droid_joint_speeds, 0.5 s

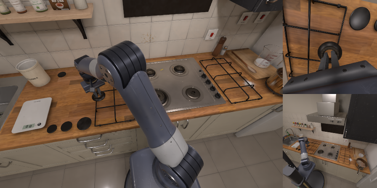R joints -36 48 66 0 66 9, 504 320 95, 0 0 -100, -45 89 0, 11. Torso joints 566. Base. Head -10 52. Camera 15 142 675, 61 -11 -79, -17 -99 0

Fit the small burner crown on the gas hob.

[0.49, -0.27, 0.46, -0.01, -0.18, 0.09, 0.87, 0.000, 0.000, 0.000, 0.000, 0.00, 0.00]
